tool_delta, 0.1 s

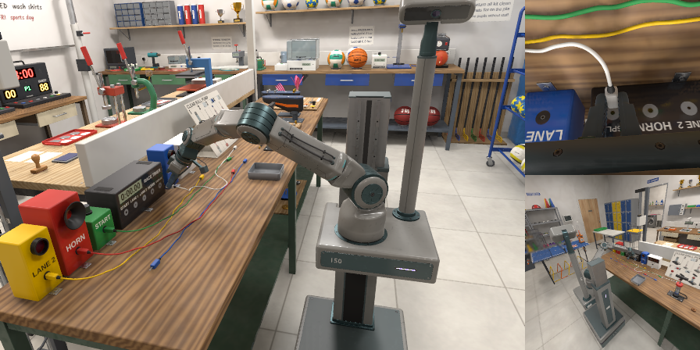R -373 556 1259, -53 83 15, -26 1 -97, 13. Base. Camera 618, -1 39 92, 100 4 0

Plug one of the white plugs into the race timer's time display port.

R495499504501500501487 B500500500
